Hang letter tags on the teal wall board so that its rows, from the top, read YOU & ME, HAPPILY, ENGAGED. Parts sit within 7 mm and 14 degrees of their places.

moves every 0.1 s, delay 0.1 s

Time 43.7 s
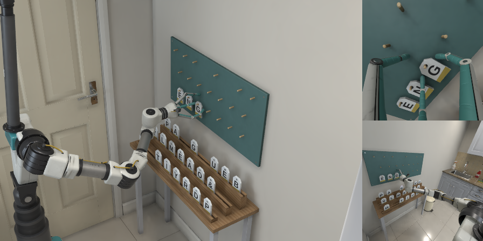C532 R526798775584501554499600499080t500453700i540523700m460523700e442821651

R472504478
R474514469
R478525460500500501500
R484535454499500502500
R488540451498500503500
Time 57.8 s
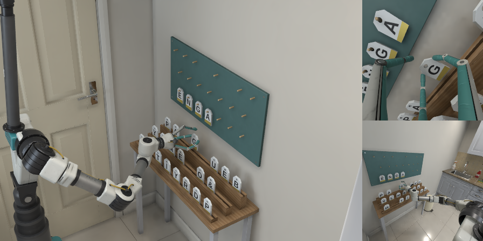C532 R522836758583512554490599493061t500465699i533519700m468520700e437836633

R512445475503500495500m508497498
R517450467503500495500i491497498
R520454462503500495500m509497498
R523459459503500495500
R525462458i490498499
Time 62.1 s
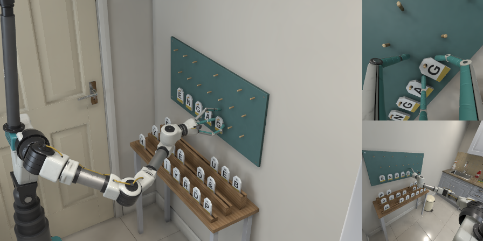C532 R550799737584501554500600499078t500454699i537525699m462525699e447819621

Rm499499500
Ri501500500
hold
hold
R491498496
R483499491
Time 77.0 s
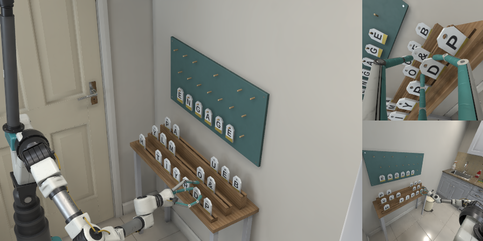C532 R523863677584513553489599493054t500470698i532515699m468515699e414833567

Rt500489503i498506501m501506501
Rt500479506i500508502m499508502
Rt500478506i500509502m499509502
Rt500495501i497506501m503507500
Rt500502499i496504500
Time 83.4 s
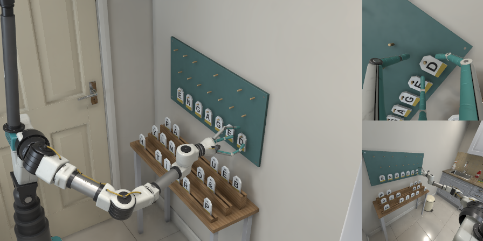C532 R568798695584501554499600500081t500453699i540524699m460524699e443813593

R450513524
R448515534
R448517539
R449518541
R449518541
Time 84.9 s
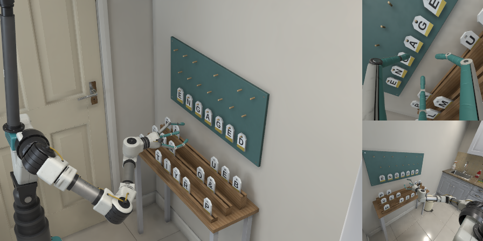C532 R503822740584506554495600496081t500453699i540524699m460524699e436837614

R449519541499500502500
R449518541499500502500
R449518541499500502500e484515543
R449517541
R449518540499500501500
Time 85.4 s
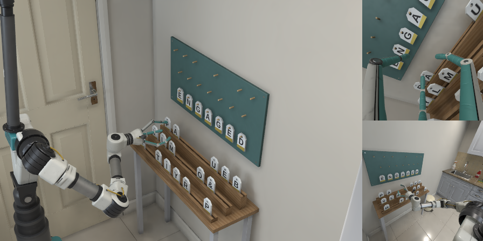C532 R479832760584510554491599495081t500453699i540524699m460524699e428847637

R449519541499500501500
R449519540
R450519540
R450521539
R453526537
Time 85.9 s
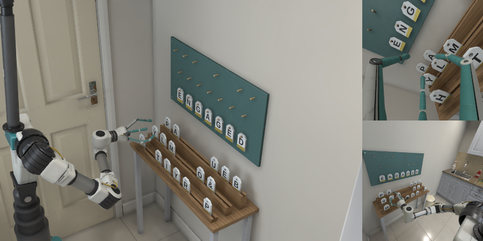C532 R459840776584511553490599494081t500453699i540524699m460524699e418852653

R458532533
R470536524
R482538515e486505509
R492534506
R497526502
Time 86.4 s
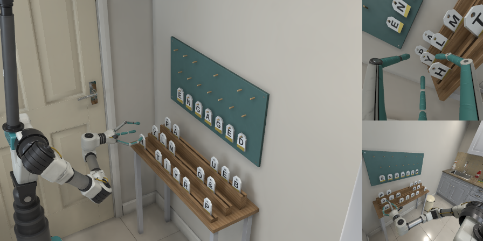C532 R443856789584511553491599494081t500453699i540524699m460524699e406856665

R498515500
hold
hold
hold
hold
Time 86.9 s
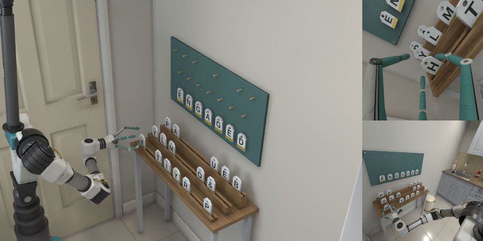C532 R442861790584511553490599494081t500453699i540524699m460524699e405857665

hold
hold
R499500501
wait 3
R506501505
R513503510499500501500
R516503511
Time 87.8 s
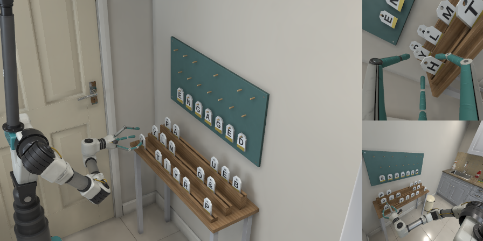C532 R443862790584511553490599494081t500453699i540524699m460524699e405856665

R514503510
hold
R503500503
hold
hold
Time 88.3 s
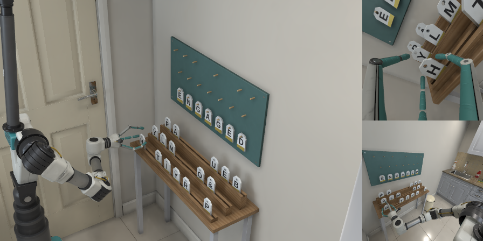C532 R448863794584513553489599493081t500453699i540524699m460524699e406855667

hold
Rt500506500i496497500m505497500
Rt500511500i491494500m509494500
Rt500505500i493495500m507496500
Rt500518496i476486495m523486495
Rt500503500i500501500m499500500
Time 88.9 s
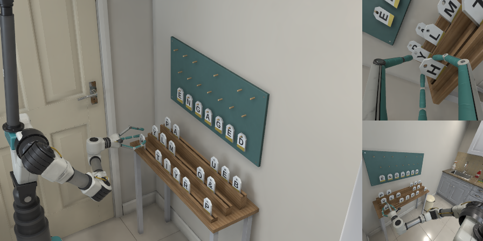C532 R448863794584513553489599493063t500462699i533518699m467519699e406855667

Rt500510498i485493497m516493497
Rt500494502i498504501m503503501
Rm503502501
R499495500i497504501m503503501
R499489500m504501500
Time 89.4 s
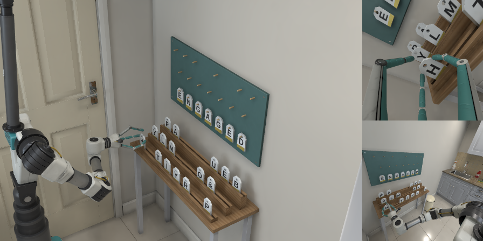C532 R448863794584513553489599493060t500466699i533518700m467518700e406855667

R499476500i496500500m505500500
R498463500i495499499m505499499
R498449501m506499499
R499439500501500499500i494498499m506498499
R500433501m506498499e514482512
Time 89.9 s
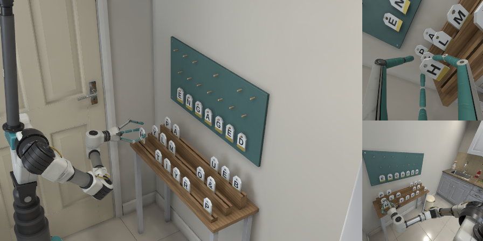C532 R448850794584513553489599493061t500465699i533520700m468519700e408853668

R504432501501500498500i493497499m507498499
R509432504501500498500m507498499
R516434505502500497500i492497499m507497499
R522437507502500497500
R529440508502500496500m508497498
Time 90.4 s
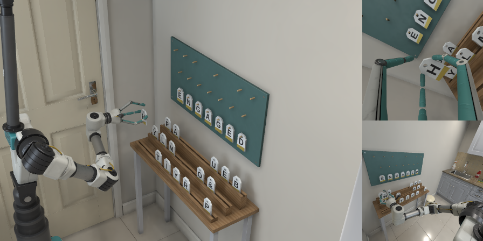C532 R454818795584509554492600495060t500465699i532518700m467518700e416842675

R534443510502500496500i492498498
R538445511503500496500i491498498m509498498
R540446511503500496500
R541447511i490498498
R541447511501500497500m510499498
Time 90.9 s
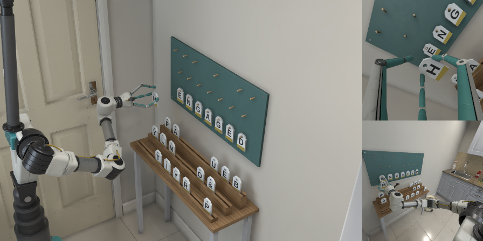C532 R469796799584503554497600498059t500465699i532518700m468517699e422831679

R541448512
R541451514
R541455515i489498498m511498498
R537465516m511499499
R531477515m512499499
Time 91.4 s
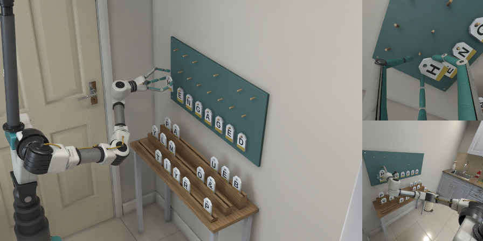C532 R488774805584501554499600499059t500465699i532517699m468517699e428815684

R521489511
R510495506m513498498
Ri488499498
hold
Ri488499499m514497498
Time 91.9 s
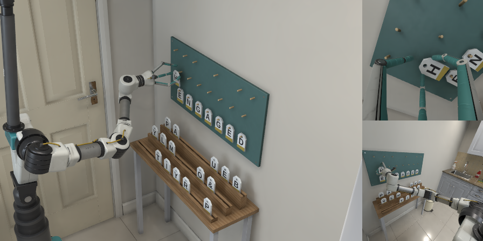C532 R496770809584501554499600499059t500465699i532518699m468518700e428807688

Ri487498499
hold
Ri486498498m514497498
R498499501
Ri485498497
Rm514497497
Rm515497497
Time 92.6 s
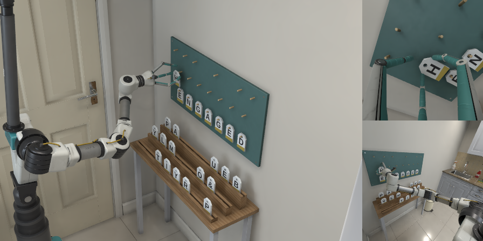C532 R496770809584501554499600499059t500465699i532518700m468518700e428807688

hold
Ri484497497
Rt500497500i487499497m513499497
R501498502t500496500m512500497
R505498504i488500497
R510498507m511500497
R512499509m511499498
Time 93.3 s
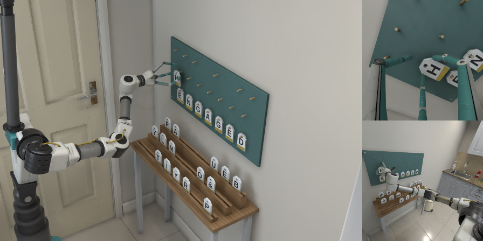C532 R498770810584501554499600499063t500461699i532519699m468519699e427806689

R511500509i489499498m511499498
R508500507
R504500504i490499498m511499499
hold
Rm510499499
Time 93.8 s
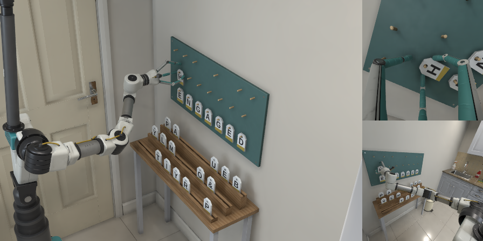C532 R501770812584501554499600499063t500461699i532519699m468519699e427803691

Ri490499499
R499499501i491499499
Rm509500499
hold
Rt500497500i493501499m506501499
Rt500492500i499504500m500504500
Ri501505500m499505500
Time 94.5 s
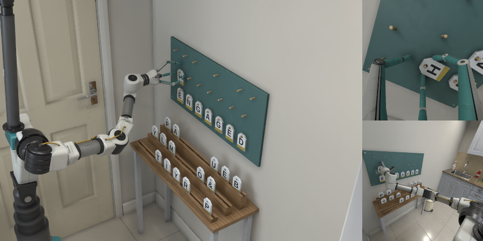C532 R502770813584501554499600499064t500459699i533519699m468519699e426803691

Ri502505500m497505500
Ri503503500m497504500
Ri504502500m495501500
Ri505500500m495499500
Ri504499500
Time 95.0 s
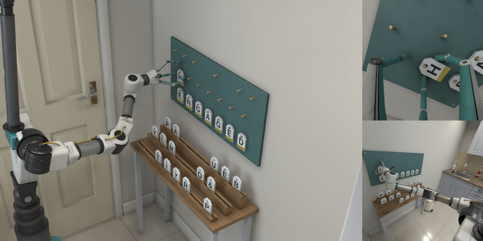C532 R502771813584501554499600499077t500454699i536525699m464525699e426803691

hold
hold
hold
hold
R492499496
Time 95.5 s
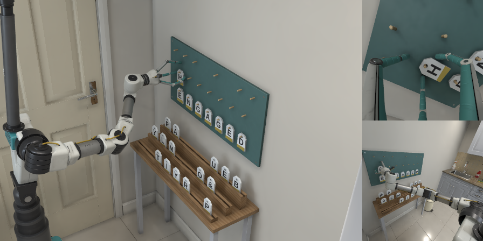C532 R502770813584501554499600499080t500454699i540524699m460524699e426803691

R485499491
R477501486
R473503484
R475513483
R480526483
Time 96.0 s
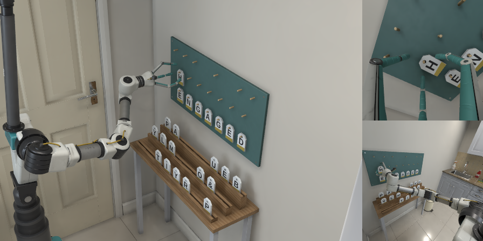C532 R494771808584501554499600499080t500454699i540524699m460524699e428808687

R487542485500500501500
R493552486499500502500
R496559488499500503500
R498561488498500503500
R499562488498500503500
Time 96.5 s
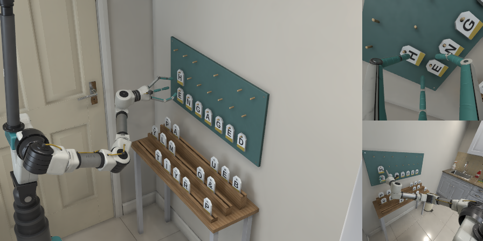C532 R490795801584504554496600498080t500454699i540524699m460524699e428824677

R499561488497500504500
R499561488497500504500
R499561489498500504500
R499563491
R500562492499500502500
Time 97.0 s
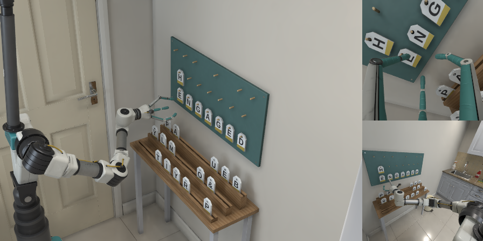C532 R490820796584510554491599495080t500454699i540524699m460524699e426834670

R500558494
R499551496
R498539499
R498528500
R498515500
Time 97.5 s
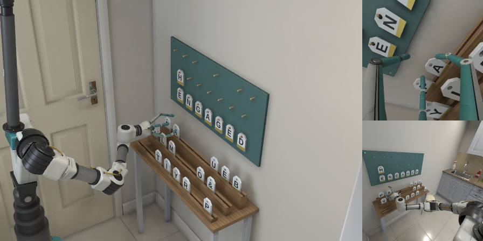C532 R491843794583512554490599494080t500454699i540524699m460524699e421843666

hold
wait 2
R499498501
hold
R503499503
R510502507
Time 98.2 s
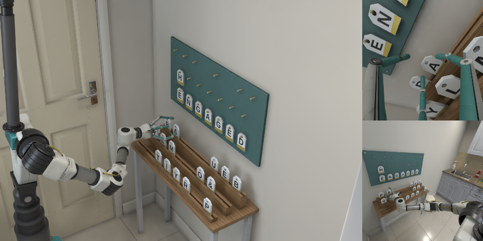C532 R491846794583512554490599494080t500454699i540524699m460524699e421844666

R515503510
R515504510
R510502507
hold
hold
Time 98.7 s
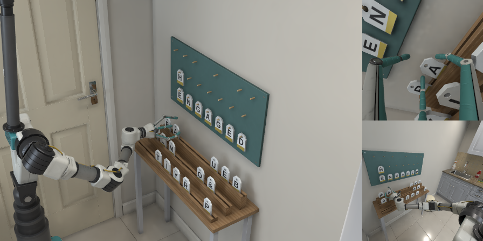C532 R496848797583512554490599494080t500454699i540524699m460524699e421841670

R499499500
hold
hold
R499499500
hold
R500499500
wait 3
Rt500503500i498498500m502498500
Rt500508500i493495500m507495500
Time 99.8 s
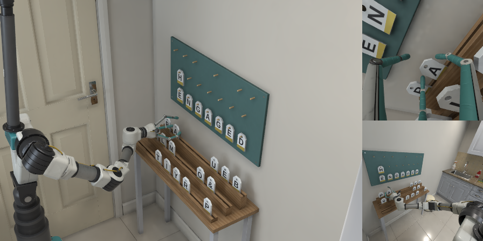C532 R497848797583512554490599494079t500454699i540523699m460523699e421841670

Rt500504500i495497500m504497500
Rt500517497i478487496m522488496
Rt500503500i498499500m503499500
Rt500502500i495498500m505498500
Rt500496502i498502501m502502501
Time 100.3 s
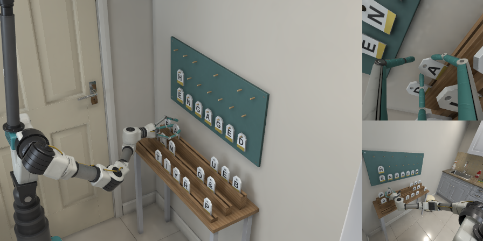C532 R497848797583512554490599494060t500465699i533517699m467517699e421841670

Rt500500501i497501501
R498497500i496501500m504500500
R498492500
R499484500i495499500m505499500
R499471501e508490502
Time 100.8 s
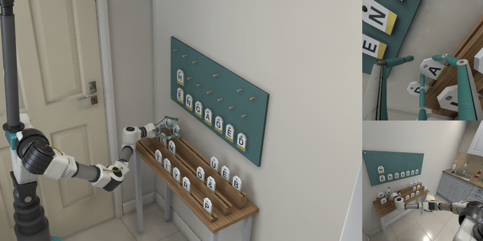C532 R497846797583512554490599494061t500465700i533519700m467518700e421840670

R499459501m506499500
R499447499500501499500i494498499m506499499
R499440497
R500436495501501498500i493498498m507499499
R502434493502500497500i493498498m507499499
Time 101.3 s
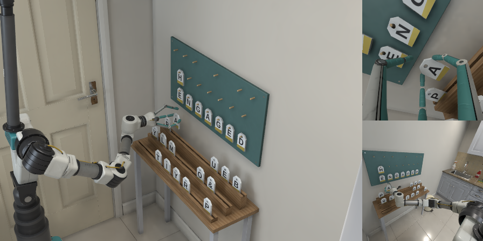C532 R497827797584511553490599494060t500465700i533518700m467518700e425836670

R503435491502500495500i492498498m507499498
R504435489502500495500m508499499
R503436488503500495500m508499498
R504435487503500496500i492498499
R505436487502500496500m509498498
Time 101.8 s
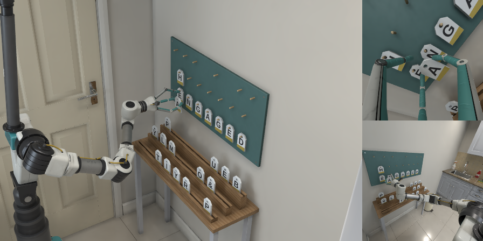C532 R499796792584504554497600498060t500465700i532518699m467518699e433825669

R507436488i491498499
R510442491501500498500m510498499
R514450496i490498499
R517465502m510498499
R516478506
